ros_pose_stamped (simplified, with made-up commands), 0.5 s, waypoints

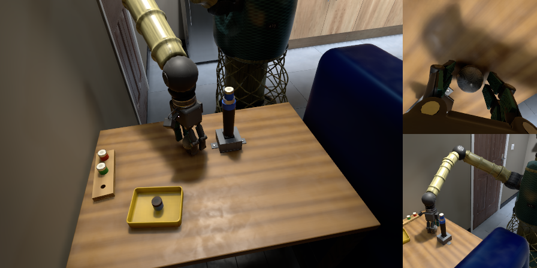R 762 -470 36, 0 0 -100, -86 -50 0, 70. Camera 1285 -481 546, -73 7 -68, 16 99 -7
pose: {position: {x: 0.7624, y: -0.4698, z: 0.0363}, orientation: {x: -0.867, y: 0.499, z: 0.001, w: 0.000}}
gripper: {position: 0.0700}

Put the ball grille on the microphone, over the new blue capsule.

pose: {position: {x: 0.7623, y: -0.4700, z: 0.0360}, orientation: {x: -0.867, y: 0.499, z: 0.001, w: 0.001}}
gripper: {position: 0.0419}
